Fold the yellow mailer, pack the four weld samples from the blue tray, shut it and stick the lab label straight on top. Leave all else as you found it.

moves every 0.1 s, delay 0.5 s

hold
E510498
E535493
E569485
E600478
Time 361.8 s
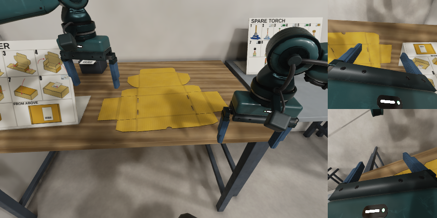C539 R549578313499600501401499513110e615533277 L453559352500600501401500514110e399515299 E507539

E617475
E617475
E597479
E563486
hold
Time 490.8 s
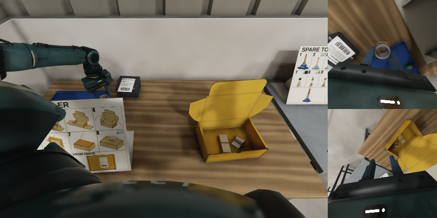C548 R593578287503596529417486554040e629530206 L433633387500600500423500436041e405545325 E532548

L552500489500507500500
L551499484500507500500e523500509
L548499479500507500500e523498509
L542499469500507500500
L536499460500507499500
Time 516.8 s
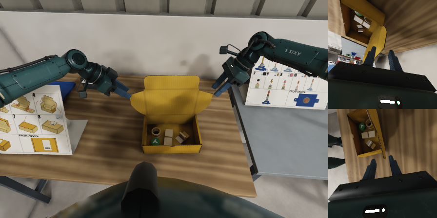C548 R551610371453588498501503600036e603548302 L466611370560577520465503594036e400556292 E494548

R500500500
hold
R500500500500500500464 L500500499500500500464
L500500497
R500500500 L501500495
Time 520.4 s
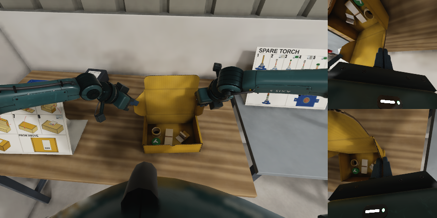C548 R539616360487588545596500527015e608544299 L473616363546576546429500570002e394550289 E494548

R513480503501466500500
R510478504503466499500
R504478510508465498500
R499479516512465497500e492498509
R495479520514468497500e488495514
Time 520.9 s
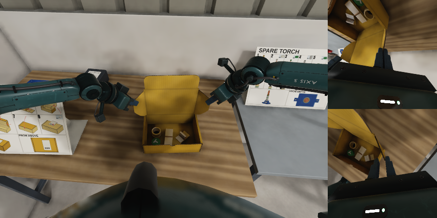C548 R546612362466588533570500571018e615542292 L473616363546576546429500570002e394550289 E494548

R491479522512473497500e485497515
R482480525507483498500e477496523
R471482527
R460488519
R456495508
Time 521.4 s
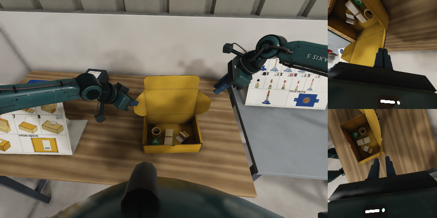C548 R549600368454587519511484598018e613540294 L473616363546576546429500570002e394550289 E494548

R471499502
R490500500
R500500500
hold
R498500500501500500482
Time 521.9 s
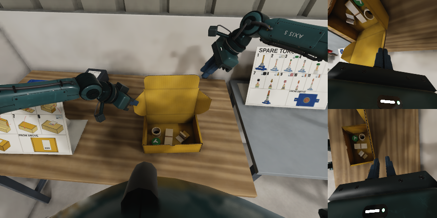C548 R533592378453586517496478598018e600538306 L473616363546576546429500570002e394550289 E494548

R489501497
R481502492
R481502483
R488503476
R495505471
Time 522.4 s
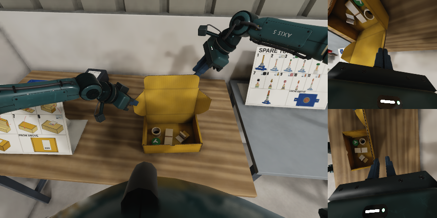C548 R530592378453586518496478597018e598538307 L473616363546576546429500570002e394550289 E494548

R498510467
R499518468499500499500
R501527472 L499501502499498501500
R502536479
R503541487e502512498
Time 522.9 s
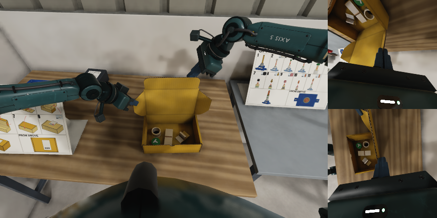C548 R523593369452586519496477597000e601537305 L473616363546576546429500571002e394550289 E494548

R504541495e498513501
R503540499e494513504
R502541506
R502536510
R505519493
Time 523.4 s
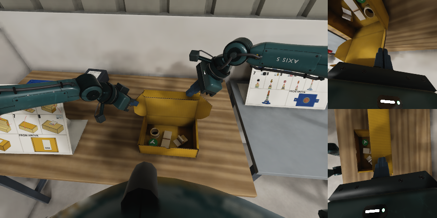C548 R522604357452586519496476597000e606541301 L473616363546576547429499571002e394550289 E494548

R512503473 L499501501
R525495475
R537494489
R544496499
R546497503
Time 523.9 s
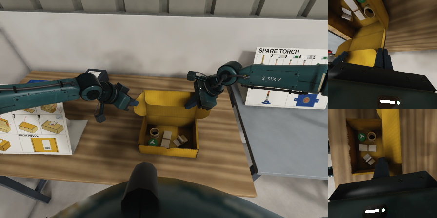C548 R523620357452586518496478597000e604547302 L473616363545576546429499570002e394550289 E494548

R544497512
R539498522
R531500533500499501500
R521501538499499501500e486503517
R497501533493500500500
